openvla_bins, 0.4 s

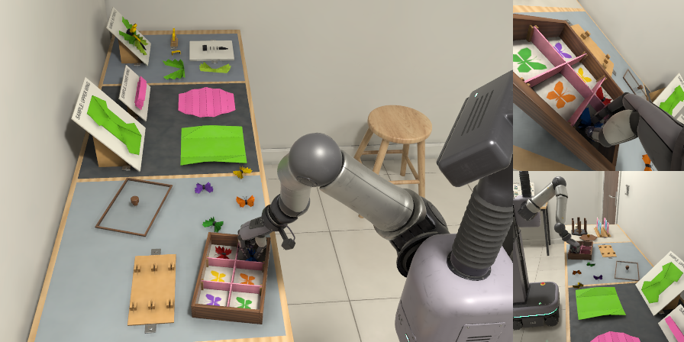R -11 204 1286, 1 78 62, -99 -9 13, 1, tips 12 28 104, 13 48 105, 5 36 60, -8 34 54. Base. Camera 982, 3 -78 -62

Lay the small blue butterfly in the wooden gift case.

128 128 128 128 128 128 18 129 126 128 127 132 128 128 128 128 128 128 128 128 128 128
